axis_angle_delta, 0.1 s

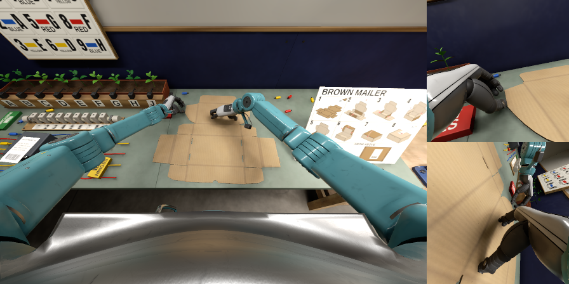R 597 -54 14, 42 -5 -91, 16 99 1, 96, tips 14 -13 121, 21 108 123, 4 106 125. L 664 166 20, 35 -51 -78, -93 -21 -29, 19, tips 13 -31 123, 21 -65 125, 4 -65 125. Base. Head 0 57. Camera 91 1 566, 54 0 -84, 0 -100 0

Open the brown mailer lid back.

right position: -0.2 0.0 -1.3; rotation: 0.79 0.51 0.34 1.2; gripper: 9.0; thumb: 0.6 0.5 0.1; index: 0.1 0.5 -0.3; middle: 0.0 0.0 0.0
left position: 0.2 -0.3 -0.3; rotation: -0.98 -0.08 0.16 9.3; gripper: 2.3; thumb: 0.9 0.4 0.1; index: 0.0 0.0 0.0; middle: 0.0 0.0 0.0
base: 0.0 0.0 0.0
